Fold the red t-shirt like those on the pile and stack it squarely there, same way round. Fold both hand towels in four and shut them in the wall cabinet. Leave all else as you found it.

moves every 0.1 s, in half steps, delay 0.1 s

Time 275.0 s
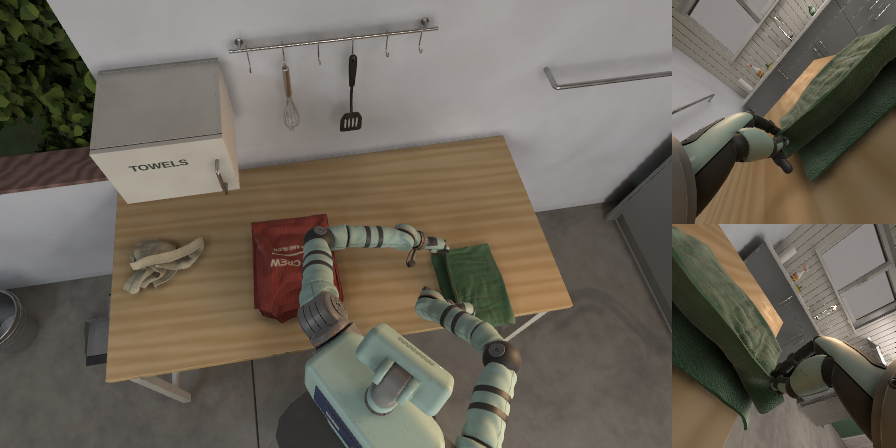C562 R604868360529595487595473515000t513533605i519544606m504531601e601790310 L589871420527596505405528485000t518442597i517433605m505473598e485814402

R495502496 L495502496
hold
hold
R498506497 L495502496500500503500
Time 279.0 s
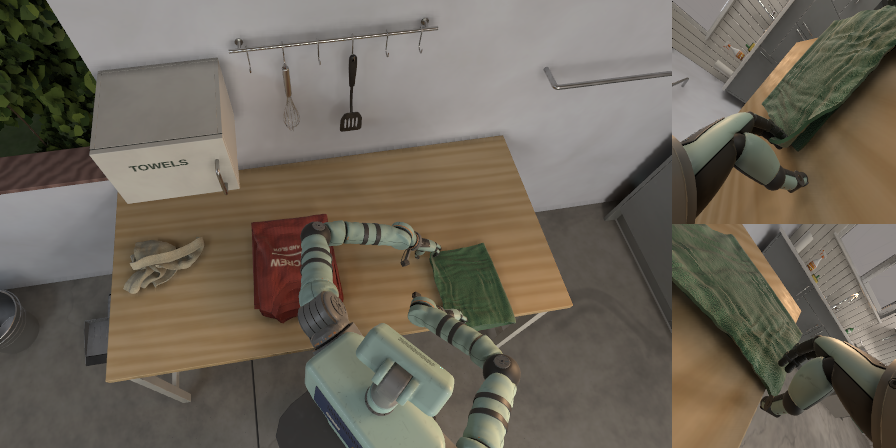C562 R594875359515598491598486516046t512510604i518568606m504569605e604801305 L578875419509600501402509484045t513490605i518432605m504432605e482809404

L476496490
L477496492i500498501
L478492493m500500501
L480476492
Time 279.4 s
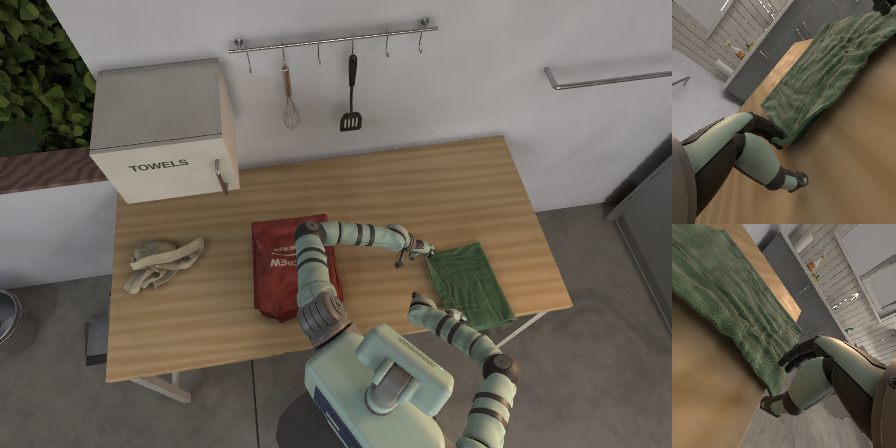C562 R594875359515598491598486516046t512510604i518568606m504569605e604801305 L573875417509600502402509484046t513490605i518430606m504433605e477808404

L481460494i499501500
L482454495m500499500
L482454495
L483456493i500502500
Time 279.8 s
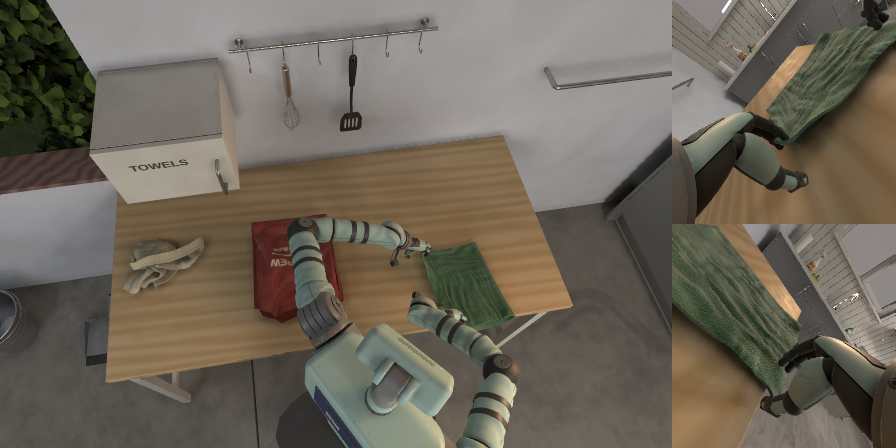C562 R594875359515598491598486516046t512510604i518568606m504569605e604801305 L570868417509600502402509484046t513490605i518429606m503433606e474803405

L485460493i500502499
L491476497m501498500
Li500502499
hold
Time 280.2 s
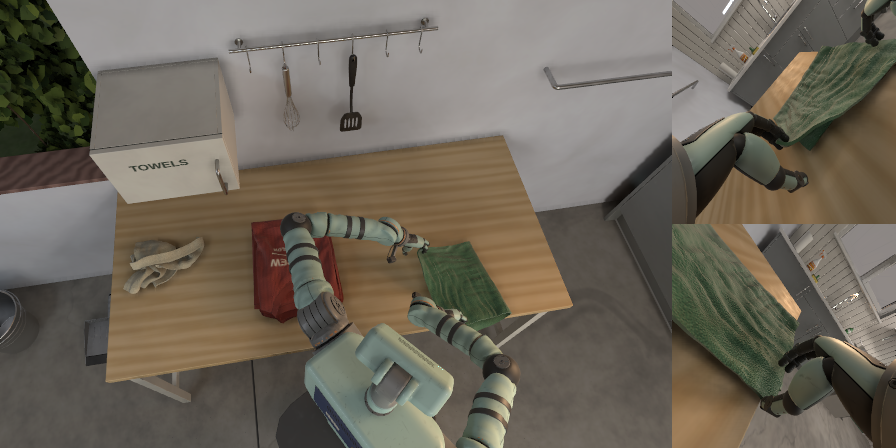C562 R594875358515598491598486516046t512510604i518568606m504569605e604801305 L566861416509600502402509484046t513490605i518431605m504432605e470797405

hold
L500496497i499502500
Lm500498499
hold
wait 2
